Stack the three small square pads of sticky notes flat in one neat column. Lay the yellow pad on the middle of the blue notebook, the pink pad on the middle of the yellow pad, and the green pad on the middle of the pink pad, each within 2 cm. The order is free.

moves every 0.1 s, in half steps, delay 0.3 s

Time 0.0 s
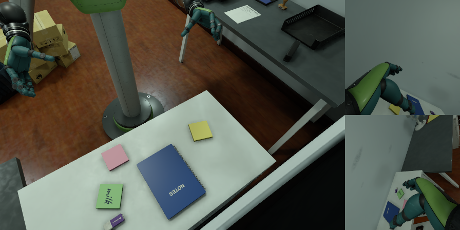C556 R405605355584521451446540425096t515488623i521606624m504606625r487607622l472604602e334647437 L524608409463519409416536542096t515512623i521394624m504394625r487393622l472396602e510640541

hold
Lm500502500
Li498500500m500519499r500511501l500502501
Li496500500m500544485r500542494l502524507
Li495500500m502555462r502563467l506554496
Lm502541456r503551448l507561468
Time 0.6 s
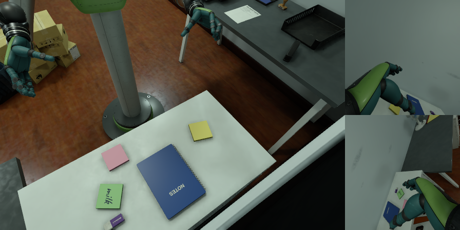C556 R405605355584521451446540425096t515488623i521606624m504606625r487607622l472604602e334647437 L524608409463519409416536542096t515512623i521394624m504399625r487396622l472396603e510640541

Li498500500m502518469l505539455
Ll501511465
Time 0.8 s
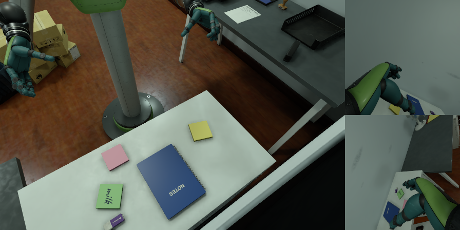C556 R405605355584521451446540425096t515488623i521606624m504606625r487607622l472604602e334647437 L524608409463519409416536542080t515512623i517394624m504439609r488437614l474423609e510640541

Lm500501494l500499484
Li500501500m500500495r500499495l500499494
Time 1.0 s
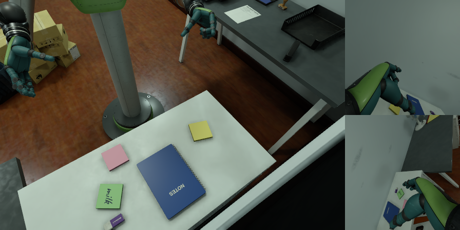C556 R405605355584521451446540425096t515488623i521606624m504606625r487607622l472604602e334647437 L524608409463519409416536542071t515512623i516396624m506456582r490460575l479462577e510640541

L500508493t500499500i500501500l501500497
L499520478503498500500t500487503i500512503m500500497r500500496l501500497
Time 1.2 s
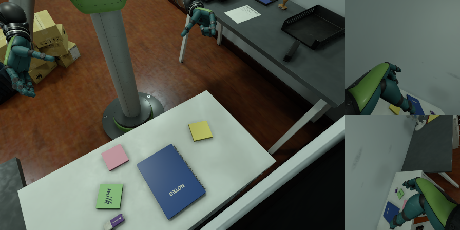C556 R405605355584521451446540425096t515488623i521606624m504606625r487607622l472604602e334647437 L524608409463519409416536542071t515512623i516395624m506457578r490461571l478461563e510640541

L502534464510492503500t500498501i500503501m500500499r500500499l500500499
L500542456518484504500t500499500m500500501
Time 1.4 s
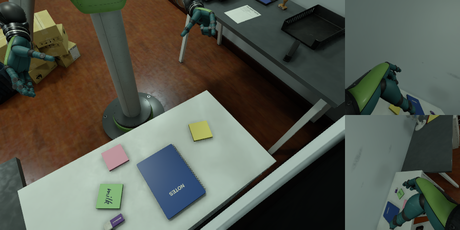C556 R405605355584521451446540425096t515488623i521606624m504606625r487607622l472604602e334647437 L524608408463520409416536542071t515512623i516396624m506456575r490460567l479461561e510640541

L498544452525478507500m500500501
L498542452527476507500
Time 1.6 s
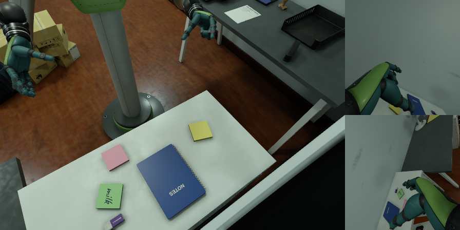C556 R406605355584521451446540425096t515488623i521606624m504606625r487607622l472604602e334647437 L524612404465522409415533540060t515505625i516402626m506457573r490460566l479461559e507644536

L499542454529476506500
L498540457529476506500e468528415
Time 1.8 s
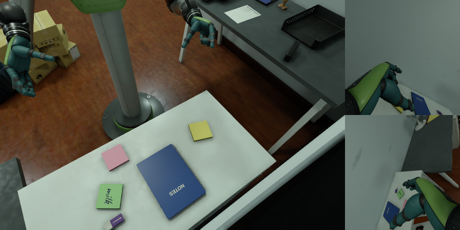C556 R405605355584521451446540425096t515488623i521606624m504606625r487607622l472604602e334647437 L524617399472529409411528536065t515508624i516400625m506457574r490460566l478461559e501651527

L497540455529476506500e493516421
L499540454527478507500e502510420
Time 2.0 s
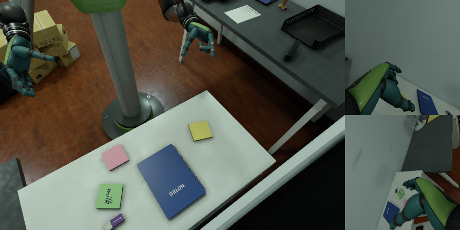C556 R406605355584521450446540425096t515488623i521606624m504606625r487607622l472604602e335647437 L525622394480538410407522530065t515508624i516399625m506457574r490460566l478461559e495656517

L499540454527478507500e509504420
L499542454529476506500e510500419
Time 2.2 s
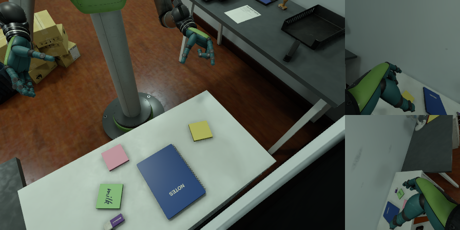C556 R405605355584521450446540425096t515488623i521606624m504606625r487607622l472604602e335647437 L525627389487547413404517524065t515508624i516399625m506457574r490460566l478461559e494657508

L499542454528476505500e518494418
L498540452529476506500e517490417
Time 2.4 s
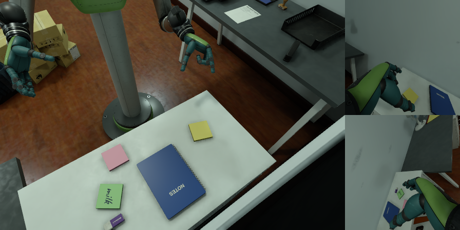C556 R405605355584521450446540425096t515488623i521606624m504606625r487607622l472604602e334647437 L525632384492555417402511517065t515508624i516399625m506457574r490460566l478461559e495658499

L501540453529476506500e518484416
L499542454527478507500e513480419
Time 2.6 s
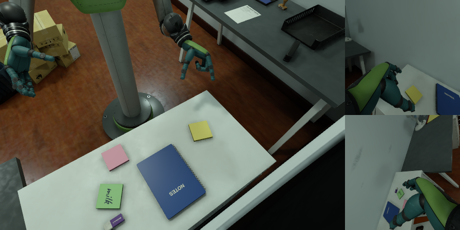C556 R405605355584521450446540425096t515488623i521606624m504606625r487607622l472604602e335647437 L525637380498564423401508509065t515508624i516399625m506457574r490460566l478461559e496658490

L499542454527478507500e516476420
L498542452527478507500e512472417
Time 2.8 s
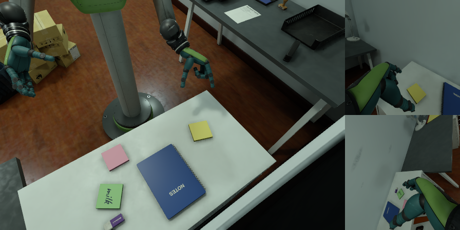C556 R405605355584521450446540425096t515488623i521606624m504606625r487607622l472604602e335647437 L525641375504572430400505500065t515508624i516399625m506457574r490460566l478461559e498656481

L501546450526478506500e513466419
L503552449526478506500e500466421
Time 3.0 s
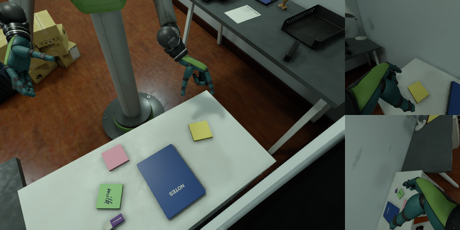C556 R405605355584521450446540425096t515488623i521606624m504606625r487607622l472604602e335647437 L525646370507578438400503492065t515508624i516399625m506457574r490460566l478461559e500653472

L505554452521484505500
L502552459510492503500
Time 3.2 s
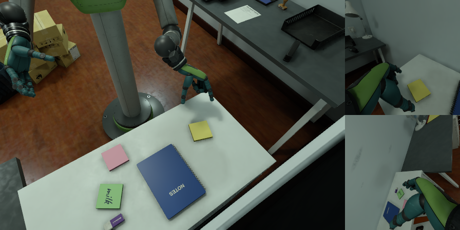C556 R405605355584521450446540425096t515488623i521606624m504606625r487607622l472604602e335647437 L526652365510584447401501483065t515508624i516399625m506457574r490460566l478461559e501650463

L502542472503498500500
L501526484
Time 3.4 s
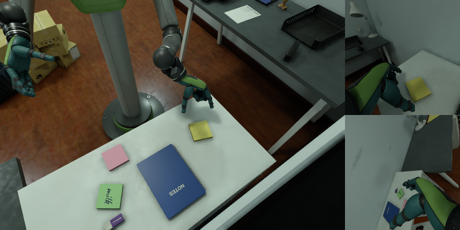C556 R405605355584521450446540425096t515488623i521606624m504606625r487607622l472604602e335647437 L527658360512589455403501477065t515508624i516399625m506457574r490460566l478461559e500647456

L501514494
hold
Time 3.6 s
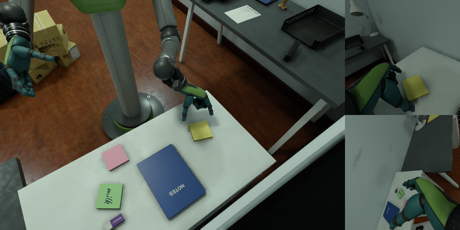C556 R406605355584521451446540425096t515488623i521606624m504606625r487607622l472604602e335647437 L527662357512589456403501475065t515508624i516399625m506457574r490460566l478461559e498646454

L500502500
hold
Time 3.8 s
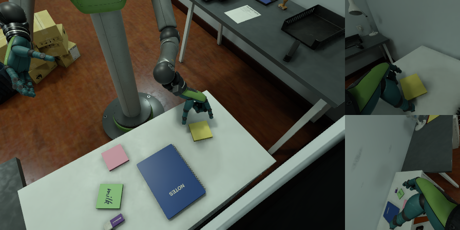C556 R405605355584521451446540425096t515488623i521606624m504606625r487607622l472604602e334647437 L527664356512589456403501476065t515508624i516399625m506457574r490460566l478461559e498646454

hold
L504506495
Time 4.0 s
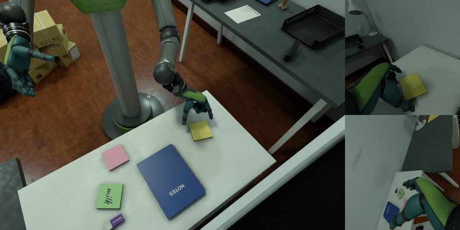C556 R405605355584521451446540425096t515488623i521606624m504606625r487607622l472604602e334647437 L527664356512589456403501476065t515508624i516399625m506457574r490460566l478461559e498646454

L507520485e510492493
L506532478e519486489
L508538477e515486487
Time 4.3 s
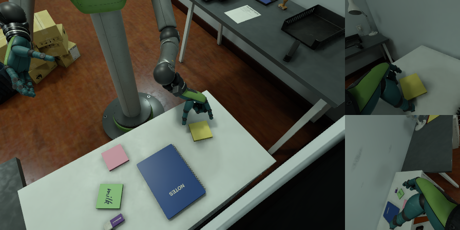C556 R405605355584521451446540425096t515488623i521606624m504606625r487607622l472604602e334647437 L527665355512589456403501476065t515508624i516399625m506457574r490460566l478461559e498646453

L508534480e505490487
L507526485
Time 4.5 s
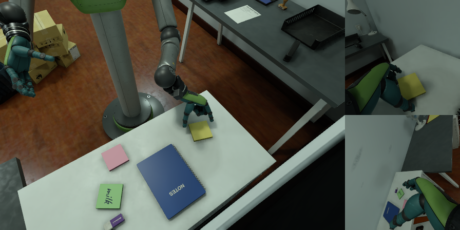C556 R405605355584521451446540425096t515488623i521606624m504606625r487607622l472604602e334647437 L528668353512589456403501476065t515508624i516399625m506457574r490460566l478461559e500644452

L501514492
L500506497
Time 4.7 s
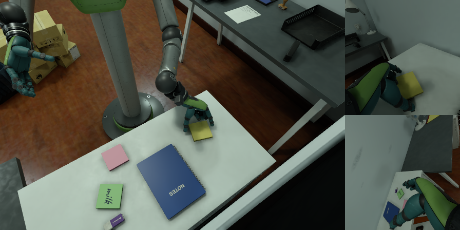C556 R405605355584521451446540425096t515488623i521606624m504606625r487607622l472604602e334647437 L529672351512589457403501475065t515508624i516399625m506457574r490460566l478461559e501643451

Lt499499501
hold
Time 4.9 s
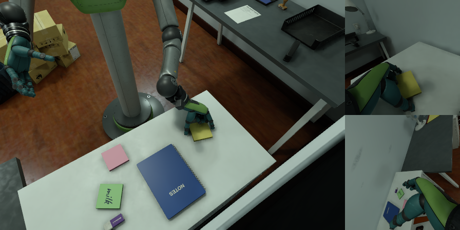C556 R405605355584521451446540425096t515488623i521606624m504606625r487607622l472604602e334647437 L530674350512589456403501475066t516509624i516399625m506457574r490460566l478461559e500643450

Lt499497501i499501500
L498502501t499491500i499507500
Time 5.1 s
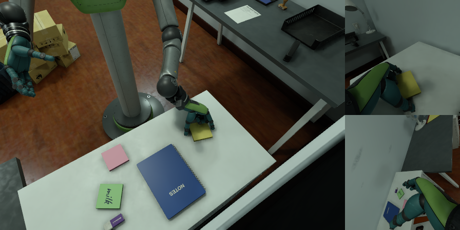C556 R405605355584521451446540425096t515488623i521606624m504606625r487607622l472604602e334647437 L530674350512589456403501476066t516509624i516399625m506457574r490460566l478461559e500643450

L498500501t500487500i500513500e509496499
Li500512500e512496499
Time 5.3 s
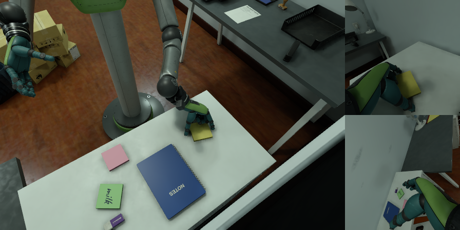C556 R405605355584521451446540425096t515488623i521606624m504606625r487607622l472604602e334647437 L530674349512589456403501476065t515509624i515399625m506457574r490460566l478461559e500643450

Lt499488500i500505500
Lt499497500
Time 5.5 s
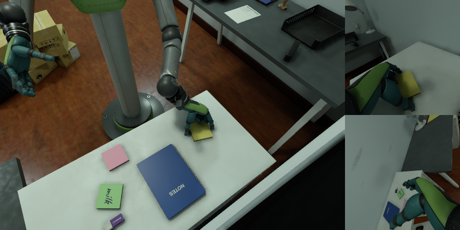C556 R405605355584521451446540425096t515488623i521606624m504606625r487607622l472604602e334647437 L529673349512589456403501476056t516503624i515406625m506457574r490460566l478461559e501643450

Lt499491501i500509501m500500499r500500499l501500499
Lt499485500i501516500m500500497r500500497l501500497
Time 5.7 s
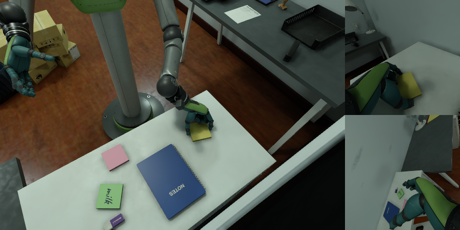C556 R405605355584521451446540425096t515488623i521606624m504606625r487607622l472604602e334647437 L529673349512589456403501476050t516498624i515410625m506457574r490460566l478461559e502642450

Lt499480500i501520499
Lm500500497r500500497l501500497
L500492500t500480499m500500497r500500497l501500497
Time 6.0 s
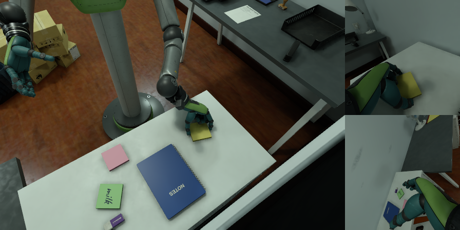C556 R405605355584521451446540425096t515488623i521606624m504606625r487607622l472604602e334647437 L530673349512589456403501476049t516498624i515411626m506456573r490460565l479461558e502642450

L500474500m500500497r500500497
L493454490500506500500m500500497r500500497l500500498
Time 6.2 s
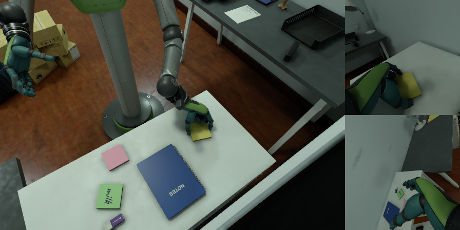C556 R405605355584521451446540425096t515488623i521606624m504606625r487607622l472604602e334647437 L530673349512589456403501476048t516498624i515412625m506456571r490460563l479461557e502642450

L485446476500516500500t501480500m500500497r500500497l500500498
L478454466500526500500
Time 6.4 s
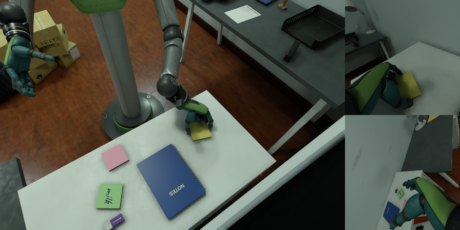C556 R406605355584521451446540425096t515488623i521606624m504606625r487607622l472604602e334647437 L530671349512589456403501476048t516497624i515412625m506456569r490460561l480461555e502642450

L476474463500532500500m500500497r500499498l500499498
L478488462500536500500
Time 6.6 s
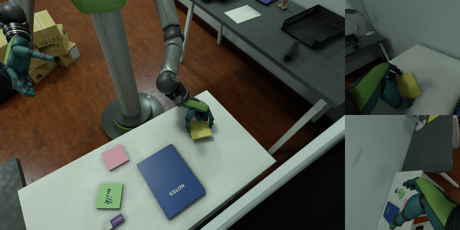C556 R405605355584521451446540425096t515488623i521606624m504606625r487607622l472604602e334647437 L528665347509589456402501481048t516497624i515412625m506456567r491460559l479461554e503641448

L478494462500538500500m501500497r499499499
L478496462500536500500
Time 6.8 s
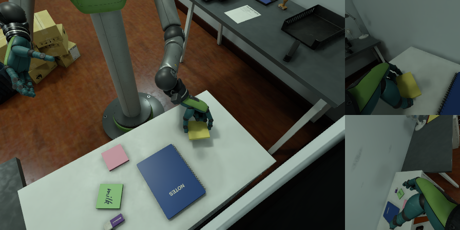C556 R405605355584521451446540425096t515488623i521606624m504606625r487607622l472604602e334647437 L525662343504589455400501493048t516497624i515412625m506456566r491460558l479461552e504639447

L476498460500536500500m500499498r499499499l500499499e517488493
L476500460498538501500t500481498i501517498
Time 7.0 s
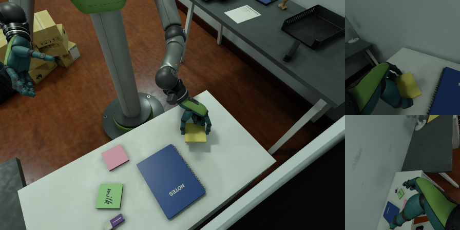C556 R405605355584521451446540425096t515488623i521606624m504606625r487607622l472604602e334647437 L522661339498589455400501507048t516497624i515412625m506456564r490459558l479460552e505639446

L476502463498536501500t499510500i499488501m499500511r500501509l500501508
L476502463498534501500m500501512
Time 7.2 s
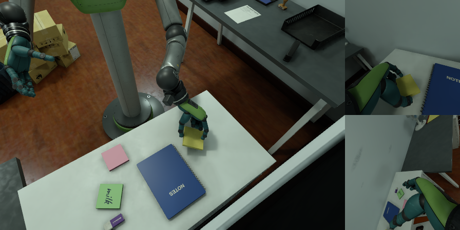C556 R405605355584521451446540425096t515488623i521606624m504606625r487607622l472604602e334647437 L520661334492589456402501520024t516481625i516427625m507456563r490459557l479460551e506637445

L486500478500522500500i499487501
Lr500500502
